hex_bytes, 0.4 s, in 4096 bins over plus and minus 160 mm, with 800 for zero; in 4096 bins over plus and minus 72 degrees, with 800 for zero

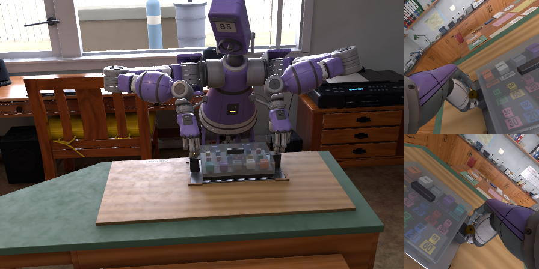R -49 693 1384, 0 100 1, 18 1 -98, 17, tips 14 30 124, 24 63 125, 6 61 125, -10 40 59. L 252 692 1404, 0 100 0, -18 0 98, 18, tips 15 -31 124, 24 -64 125, 6 -62 125, -10 -40 59. Base. Camera 1633, -1 41 91, 100 2 0

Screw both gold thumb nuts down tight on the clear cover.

8017FD8017FB806B86F958008008008008008008008008008008177D880680B7FB80C805B8AF948007F98008008008008008008008007F37F6800800800
